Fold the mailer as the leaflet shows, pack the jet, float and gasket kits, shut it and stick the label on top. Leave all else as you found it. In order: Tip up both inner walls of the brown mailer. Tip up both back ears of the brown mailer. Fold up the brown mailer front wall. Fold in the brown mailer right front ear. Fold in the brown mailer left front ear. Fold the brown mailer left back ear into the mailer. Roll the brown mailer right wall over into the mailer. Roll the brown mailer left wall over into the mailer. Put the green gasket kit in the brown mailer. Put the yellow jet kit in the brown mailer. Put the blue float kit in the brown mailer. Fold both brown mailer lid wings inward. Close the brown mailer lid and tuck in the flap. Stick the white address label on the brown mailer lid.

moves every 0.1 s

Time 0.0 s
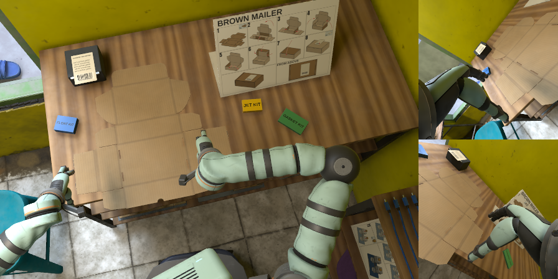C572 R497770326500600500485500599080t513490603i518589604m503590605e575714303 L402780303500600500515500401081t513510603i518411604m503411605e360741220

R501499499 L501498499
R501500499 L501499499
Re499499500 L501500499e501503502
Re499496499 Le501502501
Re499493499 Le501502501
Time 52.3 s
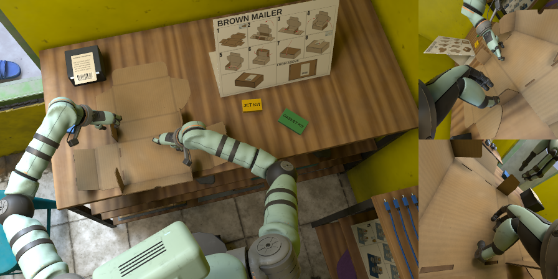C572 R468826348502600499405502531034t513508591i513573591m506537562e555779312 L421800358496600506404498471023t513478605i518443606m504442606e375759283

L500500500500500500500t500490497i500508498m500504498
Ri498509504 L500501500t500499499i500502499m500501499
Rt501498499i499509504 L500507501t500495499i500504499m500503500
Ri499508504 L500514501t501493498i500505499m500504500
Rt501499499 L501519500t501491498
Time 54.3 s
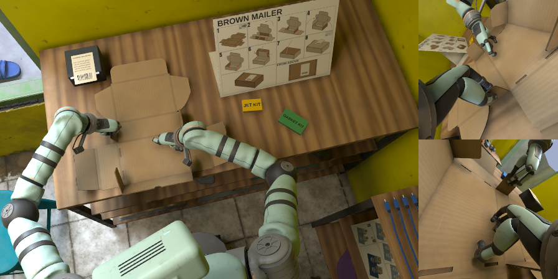C572 R467826348500600500405500531033t513508591i512571592m506537562e555779312 L421812356496600508404498471000t512470604i517461604m502459604e376765281

Ri500502504 L503496485503500501500t504472486i497520489m502511494
Rt499500500i500502504 L503497482503500501500t505471485
Ri499502504 L503499480502500501500m503511494
Ri498503504 L504501481502500501500
L504505482502501501500
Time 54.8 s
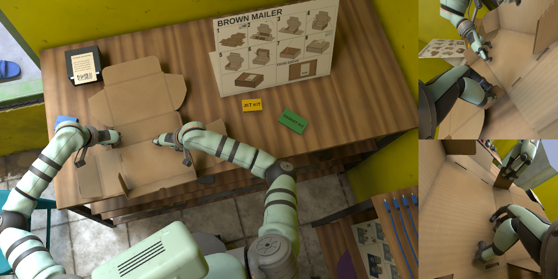C572 R467826348501600499405501530032t512508591i514568592m506537562e555779312 L423811347494599515404498471000t510470604i518461604m503460604e370766273

Rt501500500i497505504 L504509482502501501500
Ri497505504 L504512483502500501500
Ri497506504 L503516486501500501500
Ri497506504 L502518490501500500500
Ri497506504 L501518493
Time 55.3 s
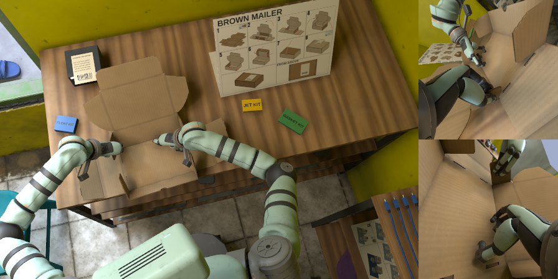C572 R467826348501600500405501531032t512508591i513569591m506537562e555779312 L425814340493598520404499471000t509472604i517464603m503461603e366769267

Ri497506504 L500518496499500501500
L499518500
Rt502499500i497506504
Ri497506504
Ri497506504 L498511504
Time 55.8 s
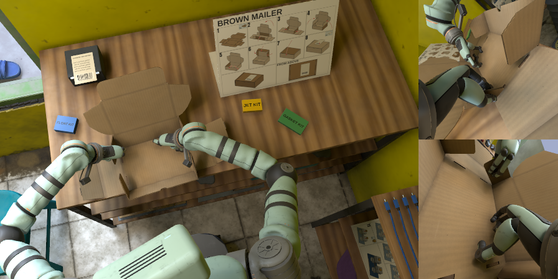C572 R468826348501600500405501531032t512509591i513570591m506537562e555779312 L425817338492598520404499471000t509473604i517465603m503460603e366771265

hold
hold
Ri497507504 L497510502499498500500
L496510500499496500500
L498511499498495500500
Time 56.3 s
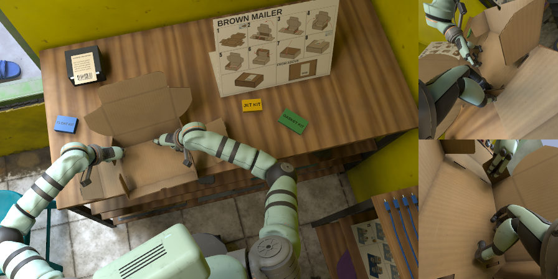C572 R468826348501600500405501531032t512509591i513570591m506537562e555779312 L425817337492598520405499469000t509472604i517465603m503459604e366771264

Rt502499501 L501512499498495500500
L502513499499496500500
L502512499499496500500
L502511500
L501509501
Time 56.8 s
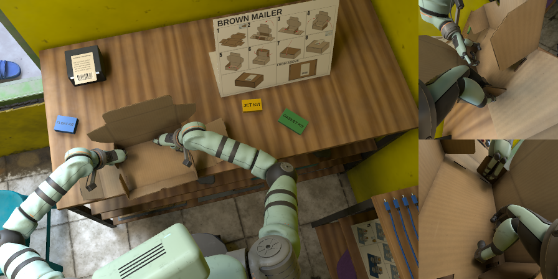C572 R467826348501600500405501531032t513508591i513569591m506537562e555779312 L427821336491598520408499462000t508472604i517465603m503460604e366773262

Ri497508504 L500507501
hold
hold
L503505503
R502510501500502499500 L506505504
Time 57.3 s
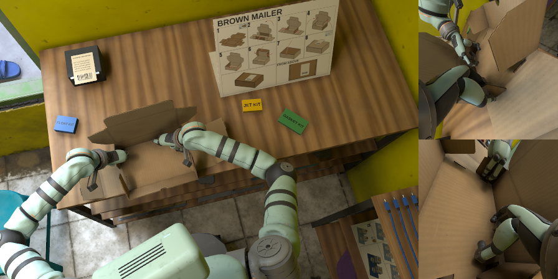C572 R467826348501600500405501531032t513508591i513569591m506537562e555779312 L428821336491598519408499462000t508472604i517464603m503461604e366774263

R501498495502506503500t501499500i497509504 L504507504
R499483489504509507500 L501509503t509469485i497517489m501508496
R494463485506511510500t499500500i499504501e512509488 Lt507469485i498516490
R490449483507511511500i501495497
R485445486507511512500t499501500i501492497
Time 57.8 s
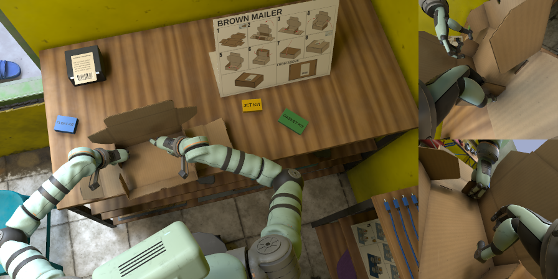C572 R464809341486598511413482546035t513508592i512575594m506537562e560782307 L428822336491598519408499462000t509472604i517465603m504462603e367774263

R480446490507511512500i502493497
R474448495507511512500i501497498
R471452500507510512500
R472460504507510512500
R475469508507510511500
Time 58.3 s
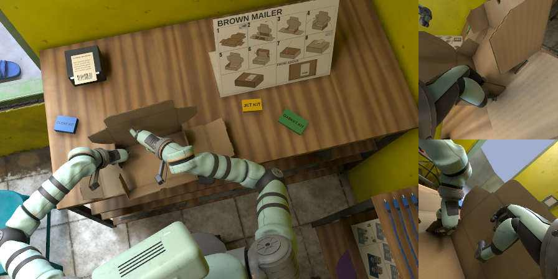C572 R449783341468591528430458558032t513508591i513570591m506537562e548785309 L428822336491598519408499462000t509472604i517465603m504462603e367774263

R481482519505506507500
R487493529502502503500
R491500533
R492504533
R492507530
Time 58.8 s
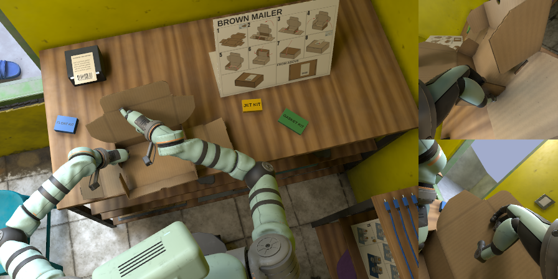C572 R442781356465588531434453559032t513508591i513569591m506537562e540781312 L428822336491598519408499462000t509472604i517464603m504462603e367774263

R492509526i499501501
R494510523
R495509518
R497505510
R500501501i499502500
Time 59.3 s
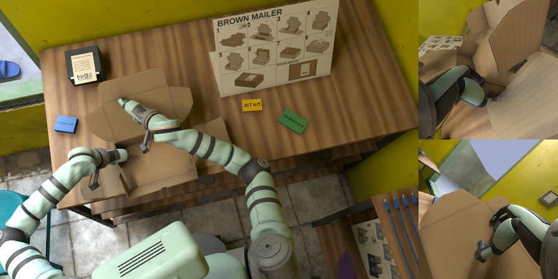C572 R439785365465588531434453559032t513508591i513569592m506537562e536778314 L428822336491598519408499462000t509472604i517464603m504462603e367774263

R505493488
R509487475i499502500
R511487465
R513491459
R515500460500496501500e520513488
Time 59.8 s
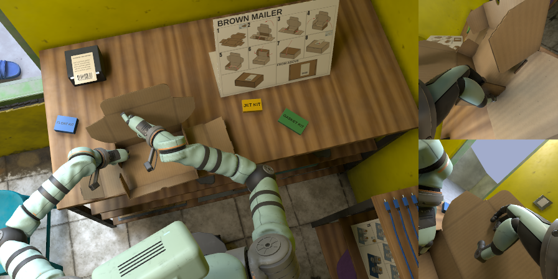C572 R444780348464588532434452558033t513508591i512571592m506537562e541783311 L428822336491598519408499462000t509472604i517464603m504462603e367774263

R517510462501492502500i500499500
R518517460501491502500
R518519457501491502500
R515517460501490502500
R512514467501491502500
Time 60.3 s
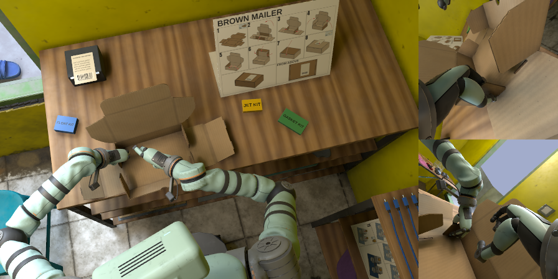C572 R453789327456585528428448545032t513508591i513570592m506537562e556792300 L428822336491598519408499462000t508472604i517464603m504462603e367774263

R507508481501494501500
hold
hold
R500500501499500500500
hold
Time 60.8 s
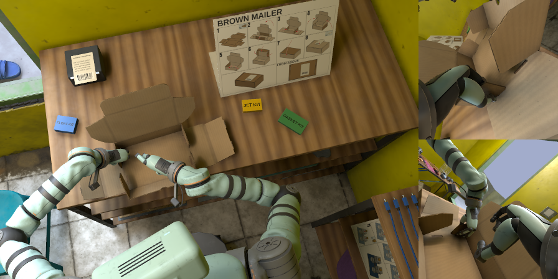C572 R454791324454585526427447543032t513508591i513570592m506537562e560792297 L428822336491598519408499462000t508472604i517465603m504462603e367774263

R500499500t501499503i500502504m500500504
Rt501494509i501508510m499501517
Rt501487512i502515512m498518536
Rt500484509i503514508m498546538
Rt500487504i505510503m499546527
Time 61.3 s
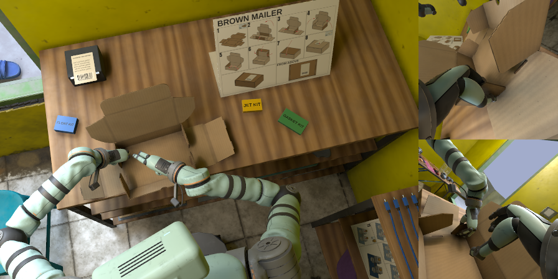C572 R454791324454585526427447543066t514495604i515586604m503561602e560792297 L428822336491598519408499462000t508472604i517465603m504462603e367774263

Rm500534509
Rt499497499m500519500
hold
Rt499499500
Rm500502500
hold
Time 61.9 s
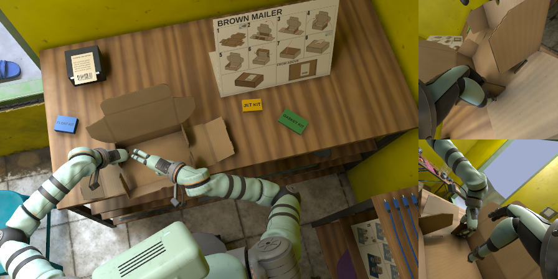C572 R454791324454585526427447543080t512489603i518589604m503590605e560792297 L428822336491598519408499462000t508472604i517465603m504462603e367774263

hold
hold
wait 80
R502501493501499501500t500504501i500497501m500499500
R505504485501497502500t500511501i500490501m500493500
R508509478501496503500t500516501i500485501m500488500
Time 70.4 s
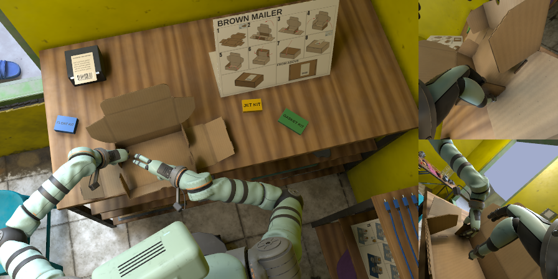C572 R456792319452584526426445540076t513496604i518582606m503586605e562794295 L428822336491598519408499462000t508472604i517464603m504462603e367774263

R509514474501496503500t500514500m500488500
R509521474501496502500t500512500i500489500m500488500
R508526477501496502500t500512500i500489500m500488500
R505528484501496503500t500507500i500489500m500488500
R503528491501496503500t500506500i500496500m500489500
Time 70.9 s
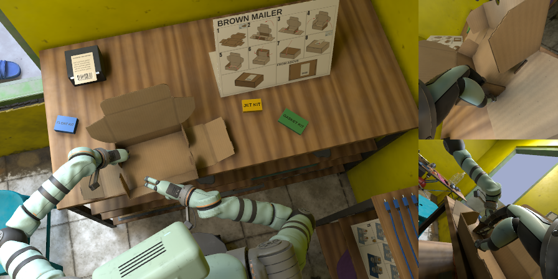C572 R459805307445580524427440533040t513513604i518565606m503568605e571798280 L428822336491598519408499462000t508472604i517464603m504462603e367774263

R502525496501496502500t500504500i500496500m500495500
R500517501501497502500t500499500i500498500m500500499
R495499516t501506499i500493499m500499499e498492519
R492483529t500501500i500499500m500498500e493486535 L500508500500500500500
R492483526t500505499i500496499m500498500 L500508500505500502500
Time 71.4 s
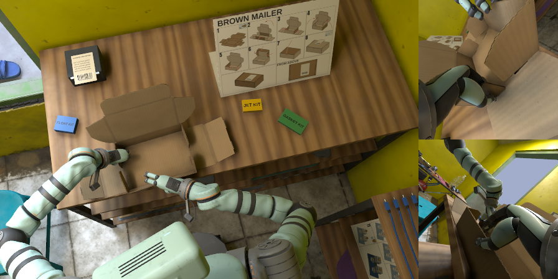C572 R457807314443579523427438530033t513516604i518560605m503563605e572796285 L428822336490597521408499461000t508472604i517465603m504462603e367774263

R495491517t500511498i500494499m500497500 L500508498512500504500
R497496509t499501500i500502500m500499500 L500509497518501506500
R499498505 L501509497522501507500
L501509497524500507500e509531466
Rt498497501 L501509497524500507500
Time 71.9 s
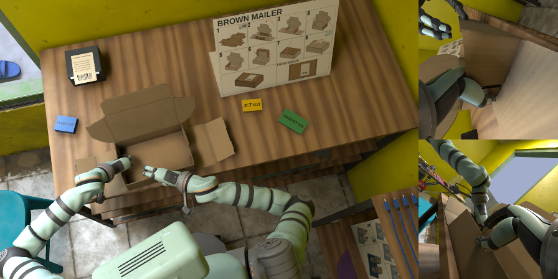C572 R456805318443579523427438530032t514517604i518562605m503562605e570793290 L428823336479581555408502461000t507472604i517464603m504461604e368784251

L500507498516500505500
R501498499t497498500 L500506499507500503500
R509490494499500498500t497499500
R520481489498500497500
R531477496492505499500t500501500
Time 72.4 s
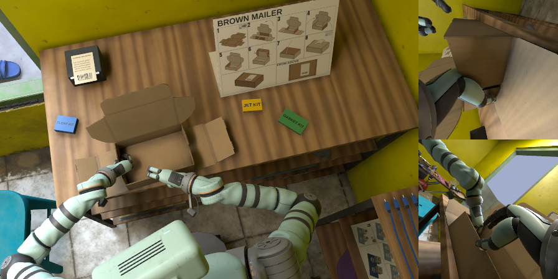C572 R462800316445581521426441533034t511515605i518562605m503562605e574791290 L428822336476576561408502462000t508472604i517464603m504461604e370788246

R541477508486510501500t501501500
R547478517484512502500
R549481523483512502500t501501500
R548487530483512502500
R546493536484513501500
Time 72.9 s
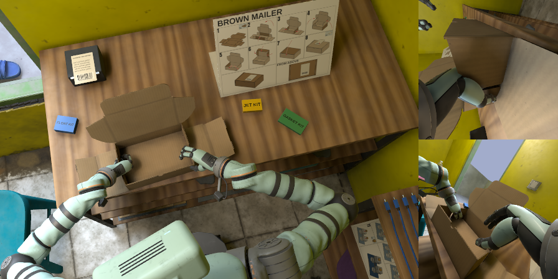C572 R488791328446584507438455565033t512516605i518562605m503562605e595773288 L428822336476576561408502462000t508472604i517464603m504461604e370788246

R541499541484513501500
R538504543484513502500
R539510542484513502500
R540514538484513502500
R542519532484513501500
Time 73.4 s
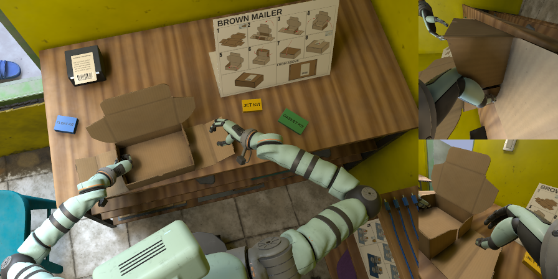C572 R510797350444582494458478588033t512516605i518562605m503562605e603754289 L429822336476576561408502462000t508472604i517464603m504461604e370788246

R542522525484513501500
R537522516484513502500
R529518509485511501500
R516510504490507500500
R504502501
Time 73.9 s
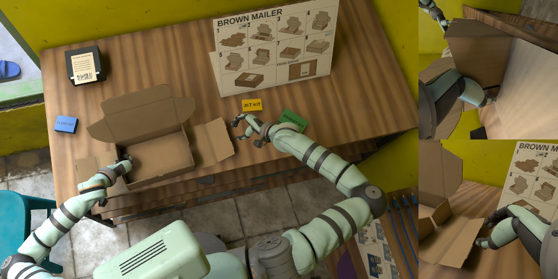C572 R525806357440579485476500597033t512516605i518562605m503562605e604749289 L429822336476576561408502462000t508472604i517464603m504461604e370788246

hold
hold
hold
hold
R498498499
hold
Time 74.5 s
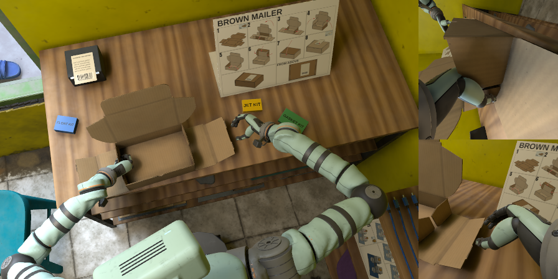C572 R525806357440579485476500597033t512516605i518562605m503562605e604749289 L429822336476576561408502462000t508472604i517464603m504461604e370788246

hold
R499499499
Re500508497
Re500519492
R499499499e498527490
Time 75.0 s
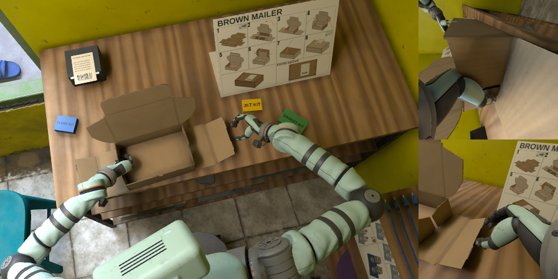C572 R525806356440579485476500597033t512516605i518562605m503562605e604753287 L429822336476576561408502462000t508472604i517464603m504461604e370788246

Re496530489
Re494533489
Re492532489
hold
hold
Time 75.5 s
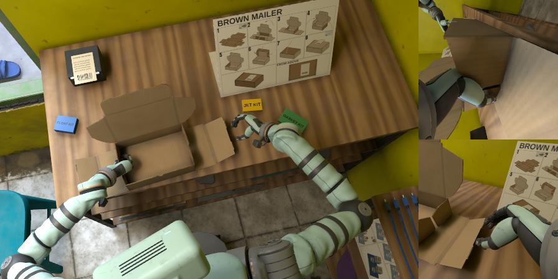C572 R525806356440579485476500597033t512516605i518562605m503562605e601767282 L429822336476576561408502462000t508472604i517464603m504461604e370788246

hold
R502517499
R503533499
R497535497
R488529495500500500500
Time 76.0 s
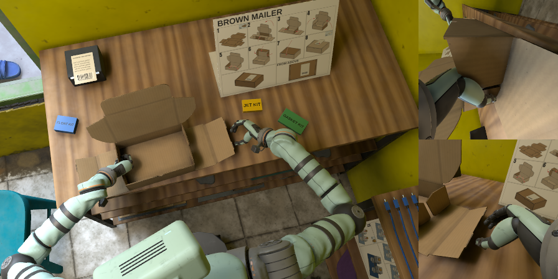C572 R524819355440579485476500597033t512516605i518562605m503562605e599773280 L429822336476576561408502462000t508472604i517464603m504461604e370788246

R482516494e489518499
R480504494
R480499494
R479498493
R479498493
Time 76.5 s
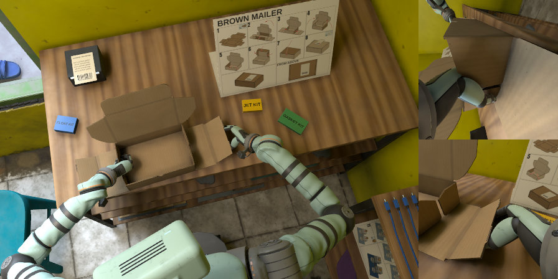C572 R513822352440579485476500597033t512516605i518562605m503562605e594780280 L429822336476576561408502462000t508472604i517464603m504461604e370788246

R479497494
R484493496503496497500
R489488496506492494500
R490481496513491491500
R487477495520490489500
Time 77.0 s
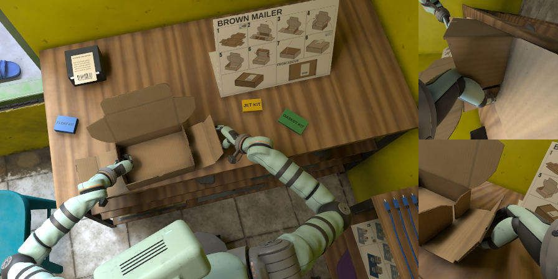C572 R507816350450586492465489593033t512516605i517562605m503562605e592781283 L429822336476575561408502462000t508472604i517464603m504462604e370788246

R485477494522483492500
R483480494521476497500i502500501
R482484495519472501500
R481487496518471504500e502479519
R480490497516471506500e493493516
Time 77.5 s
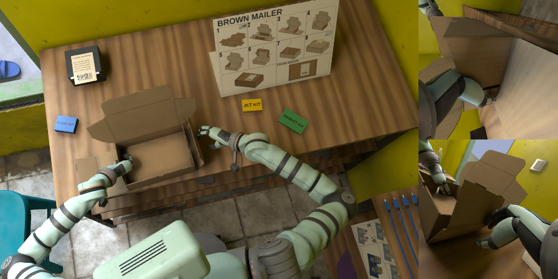C572 R498807348451587503430459558033t512516605i518561606m503562605e594773289 L429822336476576561408502462000t508472604i517464603m504461604e370788246

R478492498514472505500
R476490497513472503500i501501500
R476490497512472500500
R480494499511473497500
R483500500509476493500i500504500
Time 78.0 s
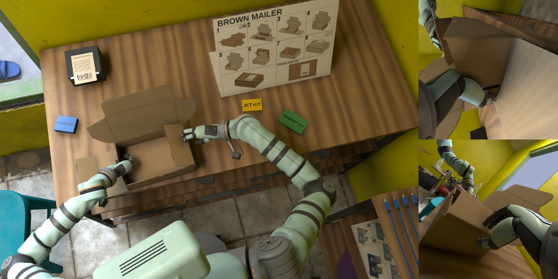C572 R487804347450587496413450505031t512516605i518559605m503562605e582777298 L429822336476576561408502462000t508472604i517464603m504461604e370788246

R486505500507479489500i500505500
R489509500506483487500i500505500
R492512500504488485500i500504501
R493515499503492484500i499501500m500502502
R496518499503495483500i499499500
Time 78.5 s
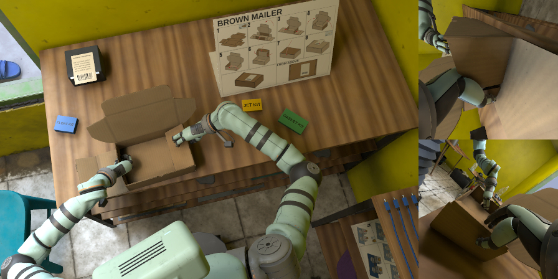C572 R482809347474596494406474478035t512516605i518564605m503564605e571772310 L429822336476576561408502462000t508472604i517464603m504461604e370788246

R499520500503497483500
R501519501503499486500i500498500m500498501
R502516501503500490500t500504500i500499500m500499500
R504509503504501495500t500506500i501500500
R504503504506501499500i500501500
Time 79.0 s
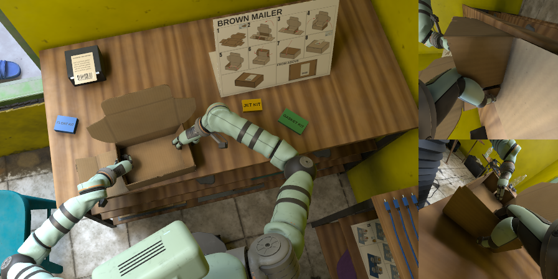C572 R484817348492600501403493476032t513520605i518564605m503565606e567770314 L429822336476576561408502462000t508472604i517464603m504461604e370788246

R503500502506500500500t500505500i500499500m500499499
R501500500505500500500t500505500i499499500
R500500500505501500500i500499500m500498499
R501500500505501500500t500504500m500499500
R501500500505501500500t500504500i500499500m500499500
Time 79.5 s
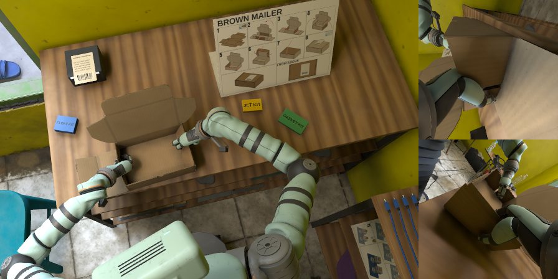C572 R484818348492599511403495476027t513526605i518566606m504567606e569770312 L429822336476576561408502462000t508472604i517464603m504461604e370788246

R501501500505501500500t500505500i500499500m500499500
R501501500505500500500
R500500500505500500500t500505500i500499500
R500501500505501500500t500505500i500499500
R501501499505500500500t501511496i499492499m500495499
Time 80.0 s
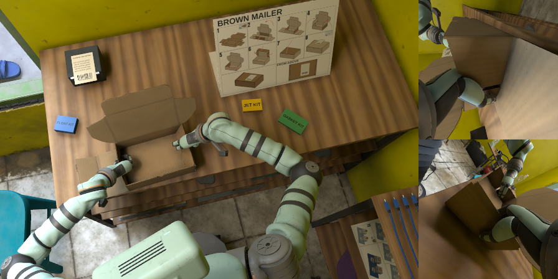C572 R484818348492598520403497476024t513531605i518567606m504567606e571771310 L429822336476576561408502462000t508472604i517464603m504461604e370788246

R501501499505500500500t502521490i499484497m500491498
R500501500505500500500t504529483i499477494m500487496
R499501499505500500500t504527485
R499500499505501500500t504526486m500489497
R498500499505500500500
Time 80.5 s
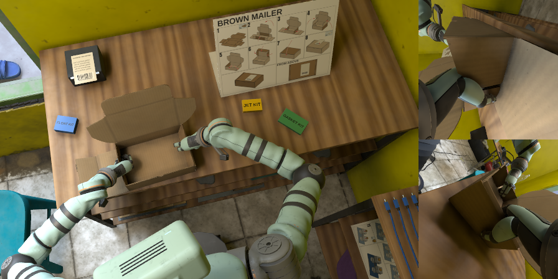C572 R485819348492595529403499476014t512535603i518562605m503562605e573772309 L429822336476576561408502462000t508472604i517464603m504461604e370788246

R498500499505500500500
R498500499504500500500
R498500499
R498500499502500500500
R498501499502500500500
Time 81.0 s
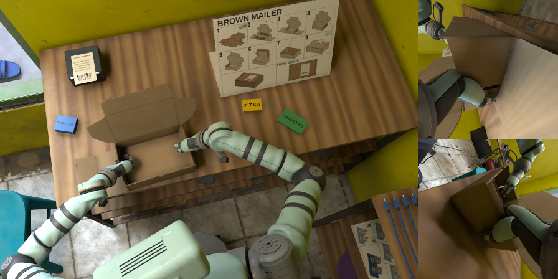C572 R485819348492593535403501476014t512535603i517561604m503561605e574773307 L429822336476576561408502462000t508472604i517464603m504461604e370788246

R498501499502500500500
R498501499502500500500
R498501499502500500500
R498501499502500499500
R498501499502500499500
